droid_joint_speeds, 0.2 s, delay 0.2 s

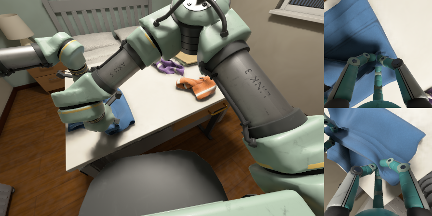R joints 117 -12 -106 108 -123 79 82, 403 170 874, 44 16 -88, -83 -30 -47, 2, tips 0 -6 146, 16 4 145, -3 3 147. L joints 107 40 -107 96 -120 95 46, 576 247 873, 23 8 -97, 91 33 24, 7, tips 0 4 147, 10 -8 146, -15 -8 145. Torso joints 226. Base. Head -8 48. Camera 104 -9 1260, 66 -10 -75, -14 -99 0

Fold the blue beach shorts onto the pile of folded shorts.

[0.00, 0.00, 0.00, 0.00, 0.00, 0.00, 0.00, 0.82, 0.000, -0.040, 0.030, 0.033, 0.021, 0.035, -0.038, 0.021, 0.045, 0.00, 0.00, 0.00, 0.00, 0.00, 0.00, 0.00, 0.84, 0.000, 0.040, 0.033, 0.032, -0.023, 0.038, -0.028, -0.018, 0.032, 0.000, 0.000, 0.000, 0.00, 0.00, 0.00]
